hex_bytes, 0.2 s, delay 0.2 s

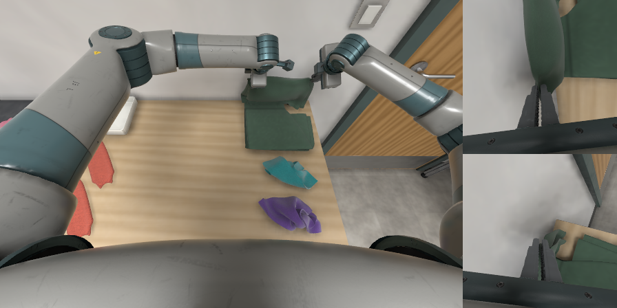R 336 503 639, 10 78 61, 11 60 -79, 6. L 88 503 639, 0 79 61, 0 61 -79, 6. Base. Head 0 60. Camera 1509, 0 87 50, 100 0 0

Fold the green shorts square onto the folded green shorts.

7E792C7BE8557EB800FE580192C7B68518027FEF68800800800800800
